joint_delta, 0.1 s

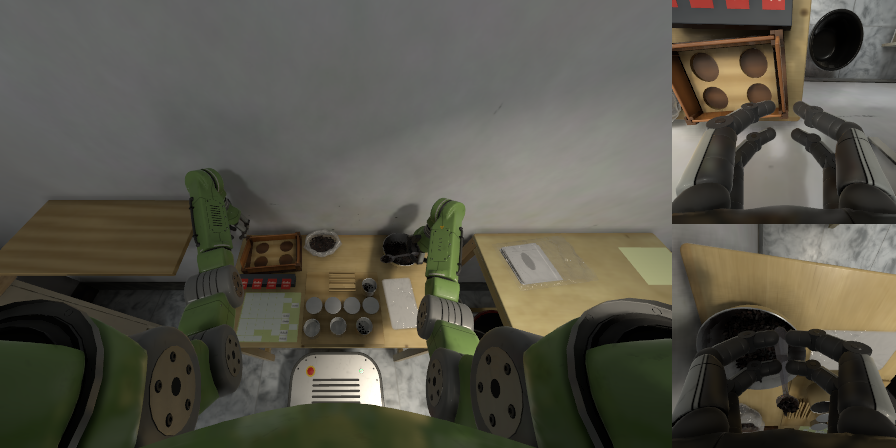R joints 17 2 35 62 139 129 -70, 497 -301 78, -4 11 -99, -99 -14 2, 5, tips 18 -12 131, 18 9 130, -18 9 130, -18 -11 131. L joints 19 15 37 53 132 132 22, 555 364 149, 0 0 -100, 1 100 0, 19, tips 18 17 146, 18 -17 146, -18 -17 147, -18 17 146. Torso joints 762. Base. Head 0 55. Camera 106 0 848, 57 0 -82, 0 -100 0

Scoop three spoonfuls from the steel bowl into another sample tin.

R461428536546482524447498t500501499i500500500m500500499r500502499 L500500499500500499500501t500500500i500500500m500500500r500500500
